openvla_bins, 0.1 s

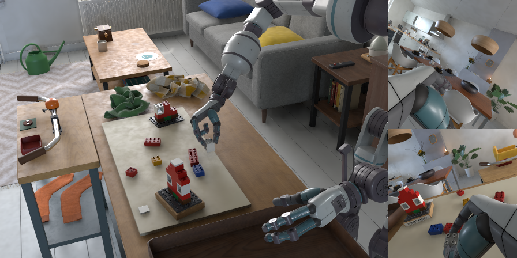R 55 43 1766, 20 92 -33, -98 16 -13, 14, tips 21 33 153, 23 79 155, 9 54 80. L 191 202 1086, -89 27 38, 30 -31 90, 119, tips 21 14 152, 30 -130 154, 6 -130 154. Base. Camera 1030, -4 -85 -52

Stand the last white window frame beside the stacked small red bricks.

123 121 137 128 139 135 0 128 128 128 128 128 128 128 128 128 128 128 128 128 128 128 255 128 128 128 128 128 128 128 128 128 128 128 128
